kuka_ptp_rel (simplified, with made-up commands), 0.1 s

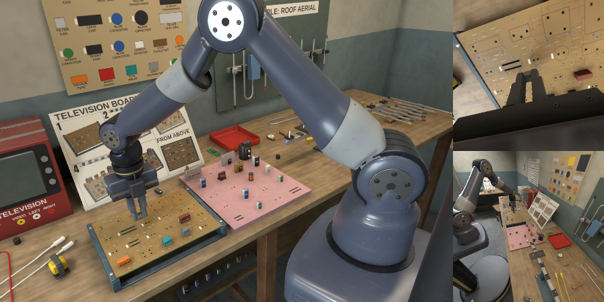R joints -24 52 74 0 54 40, 540 211 70, 0 0 -100, -28 -96 0, 13. Torso joints 525. Base. Camera -31 540 564, 57 -67 -47, -78 -63 -4

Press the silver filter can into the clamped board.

PTP_REL {A1 -1.33, A2 2.01, A3 -3.97, A4 -0.01, A5 1.96, A6 1.34}
GRIP(0.0)
